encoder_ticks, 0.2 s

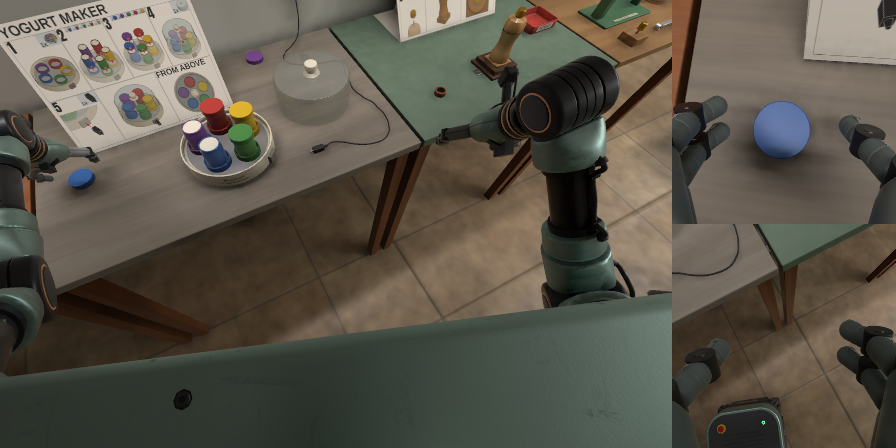R joints 13 29 135 26 -111 115, 491 -308 208, 54 -6 -84, -11 -99 0, 86, tips 0 -52 146, 12 51 147, -12 51 147. L joints 38 32 53 18 -66 95, 660 587 53, 43 26 -86, 40 -91 -8, 88, tips 0 53 146, 12 -52 147, -12 -52 147. Torso joints 746. Base. Camera 117 -7 638, 46 -6 -89, -12 -99 0
2200,2374,3579,2339,781,3357,86,0,-52,146,12,51,147,-12,51,147,2484,2418,2654,2254,1296,3124,88,0,53,146,12,-52,147,-12,-52,147,746,0,0,2048

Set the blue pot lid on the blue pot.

2200,2374,3579,2339,780,3356,86,0,-53,145,12,51,147,-12,51,147,2480,2416,2644,2255,1310,3123,79,0,45,146,12,-43,147,-12,-44,147,746,0,0,2048
